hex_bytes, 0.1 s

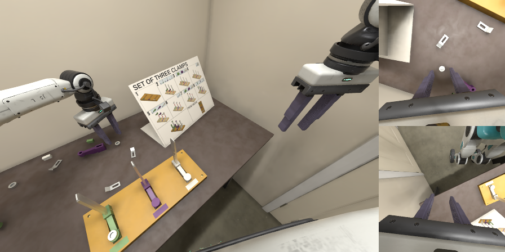R 301 269 264, 0 100 0, -100 0 -8, 50. L -338 450 371, 0 100 0, -35 0 -94, 50. Base. Camera 1337, 0 72 70, 100 0 0

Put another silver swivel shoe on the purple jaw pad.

8008008008008008009C98008008008008008009B1800800800
